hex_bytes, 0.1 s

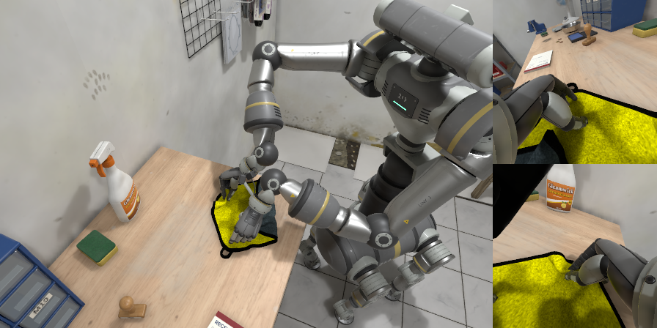R -75 751 603, -18 91 -38, -90 0 43, 0, tips 14 31 105, 14 44 106, 5 37 53, -8 36 47, -18 35 42. L -46 759 470, -40 91 13, 32 1 95, 22, tips 13 -15 104, 12 -63 105, 5 -37 63, -8 -34 55, -18 -34 49. Camera 1653, -1 71 71, 100 1 0

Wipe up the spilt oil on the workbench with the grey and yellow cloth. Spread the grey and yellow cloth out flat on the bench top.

800800800800800800FFF8008008008008008008008008008008008008008008007FC800808800800800C2E7FE7E080D801824800800800800800800800800800800
